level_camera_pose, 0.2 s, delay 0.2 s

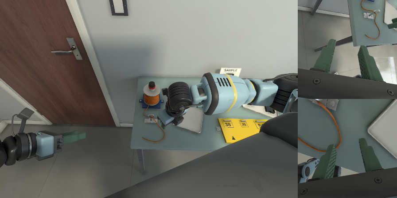R 87 523 290, -5 99 9, 84 0 55, 40. L -245 429 194, 54 66 52, 84 -43 -33, 40. Base. Head -20 50. Camera 1324, 0 77 64, 100 0 0
R522631323495599509584500555040 L439607298554566552584457467040 B500500500 E500500

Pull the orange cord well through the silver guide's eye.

R532617329480593531584500555040
